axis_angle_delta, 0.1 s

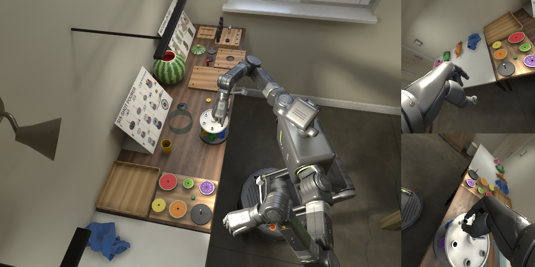R 379 -225 165, 0 -1 -100, 40 92 0, 5, tips 15 30 124, 16 56 126, 7 45 63, -10 43 56, -22 41 51. L 434 350 319, 0 0 -100, -100 0 0, 33, tips 15 -13 125, 15 -80 126, 6 -43 74, -10 -41 66, -22 -39 59. Base. Camera 567 596 1314, -5 -55 -83, -99 13 -3

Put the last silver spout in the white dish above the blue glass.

right position: 0.1 0.2 -0.1; gripper: 0.0; thumb: 0.3 2.1 -0.7; index: 0.4 -2.0 -0.9; middle: 0.0 0.0 0.0; ring: 0.0 0.0 0.0; little: 0.0 0.0 0.0
left position: 0.0 0.0 0.0; rotation: 0.61 -0.79 -0.08 0.1; gripper: 3.4; thumb: 0.0 0.0 0.0; index: 0.0 0.1 0.0; middle: 0.0 0.0 0.0; ring: 0.0 0.0 -0.1; little: 0.0 0.0 0.0
base: 0.0 0.0 0.0
